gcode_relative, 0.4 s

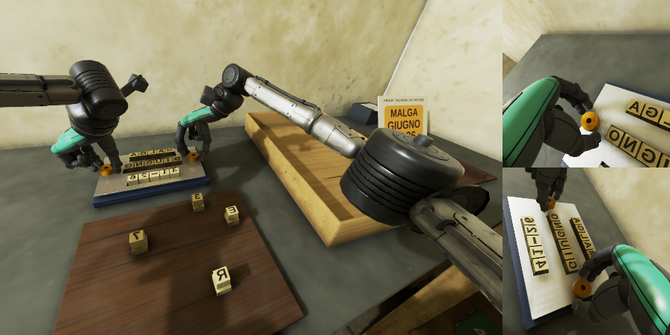R 722 10 46, -12 8 -99, 54 84 1, 35, tips 15 22 124, 24 72 125, 6 72 126, -10 41 66, -22 39 59. L 680 202 47, 13 -5 -99, -42 -91 -1, 36, tips 15 -21 124, 23 -72 125, 6 -72 125, -10 -40 65, -21 -39 60. Base. Head -13 14. Camera 260 -22 329, 79 -22 -58, -21 -97 8

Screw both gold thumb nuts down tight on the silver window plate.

T1 G91 G1 X0.0 Y0.0 Z0.0 A0.0 B0.0 C0.0 S25.7
T1 M100 (thumb) 0.1 4.9 0.0
T1 M100 (index) 0.1 -5.1 0.0
T1 M100 (middle) 0.0 -6.1 0.0
T2 G91 G1 X-0.2 Y0.5 Z0.0 A0.0 B0.0 C0.0 S27.8
T2 M100 (thumb) 0.1 -5.4 0.4
T2 M100 (index) 0.1 2.5 0.0
T2 M100 (middle) 0.0 5.1 0.0
